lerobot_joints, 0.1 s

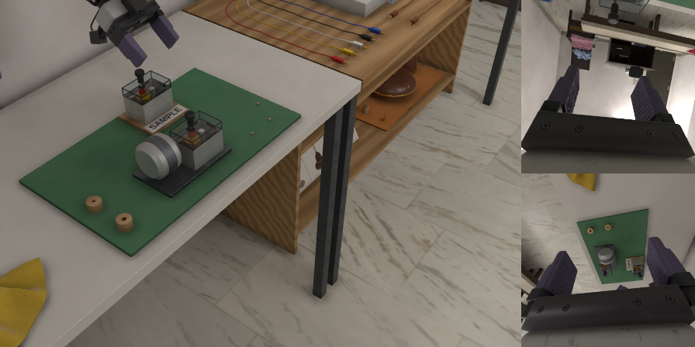R joints 85 9 -87 68 -96 91 -121, 609 1 370, 0 0 -100, 0 -100 0, 94. L joints 82 -12 -122 103 98 -108 29, 274 7 237, 0 78 -63, -100 0 0, 70. Torso joints 515. Camera 950 783 833, -58 -46 -67, -61 79 -1
{"right_j1.pos": 85.0, "right_j2.pos": 8.9, "right_j3.pos": -86.6, "right_j4.pos": 67.8, "right_j5.pos": -95.5, "right_j6.pos": 90.6, "right_j7.pos": -121.2, "right_grip.pos": 100, "left_j1.pos": 81.5, "left_j2.pos": -11.8, "left_j3.pos": -122.4, "left_j4.pos": 102.9, "left_j5.pos": 98.2, "left_j6.pos": -107.7, "left_j7.pos": 28.6, "left_grip.pos": 74, "t1.pos": 514.7}

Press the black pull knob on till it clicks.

{"right_j1.pos": 85.0, "right_j2.pos": 8.9, "right_j3.pos": -86.6, "right_j4.pos": 67.8, "right_j5.pos": -95.6, "right_j6.pos": 90.6, "right_j7.pos": -121.2, "right_grip.pos": 100, "left_j1.pos": 81.8, "left_j2.pos": -11.8, "left_j3.pos": -121.8, "left_j4.pos": 103.0, "left_j5.pos": 98.7, "left_j6.pos": -108.3, "left_j7.pos": 28.8, "left_grip.pos": 74, "t1.pos": 515.2}
